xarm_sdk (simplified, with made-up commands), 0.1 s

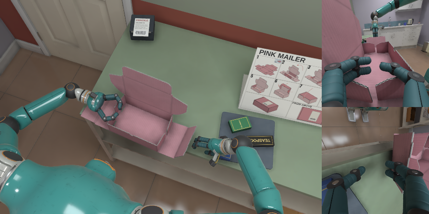R 425 -301 46, 4 54 -84, 6 84 54, 45, tips 0 -32 145, 12 30 146, -12 30 146. L 449 77 83, -5 -99 -11, -99 6 -13, 16, tips 0 17 130, 12 -16 130, -12 -16 130. Base. Camera 10 -302 1232, 41 17 -90, 35 -94 -2
right.set_servo_cartesian([424.8, -300.9, 46.2, 147.2, 0.1, 175.7])
right.set_gripper_position(303)
right.move_thumb(0.0, -31.8, 145.3)
right.move_index(11.5, 30.2, 146.3)
right.move_middle(-11.5, 30.2, 146.2)
left.set_servo_cartesian([448.9, 77.4, 82.5, -129.3, -80.1, -144.0])
left.set_gripper_position(107)
left.move_thumb(0.0, 17.0, 129.7)
left.move_index(11.5, -16.3, 130.2)
left.move_middle(-11.5, -15.7, 129.9)
base.move(0.0, 0.0, 0.0)

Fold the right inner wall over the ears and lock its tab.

right.set_servo_cartesian([427.1, -283.3, 38.8, 142.0, 0.3, 175.7])
right.set_gripper_position(304)
right.move_thumb(0.0, -31.8, 145.4)
right.move_index(11.5, 30.6, 146.3)
right.move_middle(-11.5, 30.6, 146.2)
left.set_servo_cartesian([447.3, 78.5, 69.4, -125.8, -80.4, -147.3])
left.set_gripper_position(126)
left.move_thumb(0.0, 19.0, 131.1)
left.move_index(11.5, -16.4, 130.2)
left.move_middle(-11.5, -16.3, 130.0)
base.move(0.1, -0.2, 0.0)
